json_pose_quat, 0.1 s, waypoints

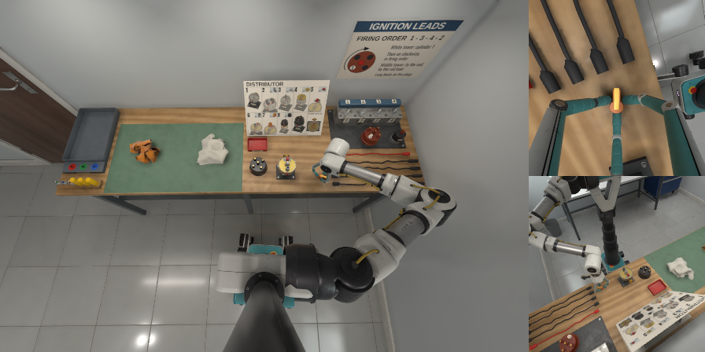R 484 -269 816, 0 0 -100, -68 73 0, 21, tips 0 -17 200, 14 8 200, -14 8 200. Base. Camera 39 -6 1922, 36 3 -93, 6 -100 -1
{"arm": {"position": [0.484, -0.269, 0.816], "rotation": [0.000, 0.364, -0.931, 0.001], "gripper": 0.021, "thumb": [0.000, -0.017, 0.200], "index": [0.014, 0.008, 0.200], "middle": [-0.014, 0.008, 0.200]}, "base": [0.000, 0.000, 0.000]}

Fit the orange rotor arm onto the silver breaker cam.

{"arm": {"position": [0.484, -0.268, 0.816], "rotation": [0.000, 0.368, -0.930, 0.001], "gripper": 0.003, "thumb": [0.000, -0.005, 0.194], "index": [-0.004, -0.002, 0.192], "middle": [0.004, -0.003, 0.192]}}
